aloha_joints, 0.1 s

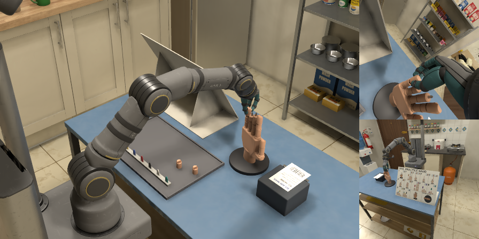R joints 13 36 10 72 11 37 -23, 646 -11 203, 1 4 -100, 98 19 2, 10, tips 12 27 104, 20 49 105, 5 52 104. Torso joints 575. Base. Camera -349 -849 1111, 52 62 -59, 77 -64 0
[0.222, 0.632, 0.175, 1.248, 0.189, 0.650, -0.401, 0.13, 0.012, 0.027, 0.104, 0.020, 0.049, 0.105, 0.005, 0.052, 0.104, 0.575, 0.000, 0.000, 0.000]

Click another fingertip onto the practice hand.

[0.225, 0.647, 0.178, 1.260, 0.190, 0.630, -0.409, 0.00, 0.015, 0.049, 0.096, 0.018, 0.038, 0.101, 0.005, 0.043, 0.101, 0.574, 0.000, 0.000, 0.000]
